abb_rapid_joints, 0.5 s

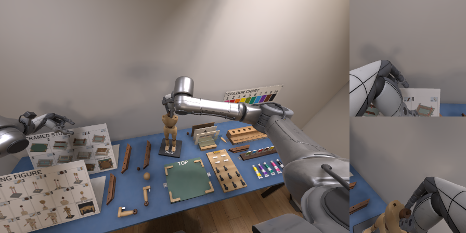R joints 57 46 -58 114 42 -78 61, 667 -113 338, -1 1 -100, 97 24 -1, 11, tips 15 31 134, 16 68 135, 7 48 68, -11 47 60. L joints 31 77 -40 110 59 -38 76, 671 377 341, 15 -56 -82, -96 -28 2, 34, tips 13 -16 134, 17 -86 136, 7 -47 80, -11 -43 71. Torso joints 859. Base. Head -13 42. Camera 137 -18 804, 72 -17 -67, -23 -97 0
T_ROB_R: MoveAbsJ [57.2,46.3,-57.5,114.0,42.2,-78.1,60.9], vmax, fine, tool0;
T_ROB_R: g_MoveTo 10.7;
T_ROB_R: Set_thumb [15.3,31.1,134.2];
T_ROB_R: Set_index [16.4,67.6,135.4];
T_ROB_R: Set_middle [7.3,48.4,67.7];
T_ROB_R: Set_ring [-10.7,46.7,60.4];
T_ROB_L: MoveAbsJ [30.7,77.2,-39.8,110.3,59.3,-37.6,75.8], vmax, fine, tool0;
T_ROB_L: g_MoveTo 34.5;
T_ROB_L: Set_thumb [12.8,-15.5,134.0];
T_ROB_L: Set_index [16.6,-85.7,135.8];
T_ROB_L: Set_middle [7.1,-46.7,80.1];
T_ROB_L: Set_ring [-10.7,-43.2,71.1];
Set_torso [859.2];
Set_base [0.0,0.0,0.0];
Set_head [-13.1,42.1];

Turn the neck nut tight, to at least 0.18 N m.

T_ROB_R: MoveAbsJ [64.6,32.9,-63.2,104.9,39.8,-115.7,116.1], vmax, fine, tool0;
T_ROB_R: g_MoveTo 0.0;
T_ROB_R: Set_thumb [16.2,45.7,130.3];
T_ROB_R: Set_index [18.4,53.7,131.5];
T_ROB_R: Set_middle [7.3,47.9,68.1];
T_ROB_R: Set_ring [-10.7,46.1,60.5];
T_ROB_L: MoveAbsJ [30.7,77.1,-39.8,110.2,59.2,-37.5,75.7], vmax, fine, tool0;
T_ROB_L: Set_thumb [12.7,-14.8,134.1];
T_ROB_L: Set_index [17.1,-85.5,135.7];
T_ROB_L: Set_middle [7.1,-47.1,79.8];
Set_base [-0.1,0.0,0.0];
Set_head [-13.0,42.1];
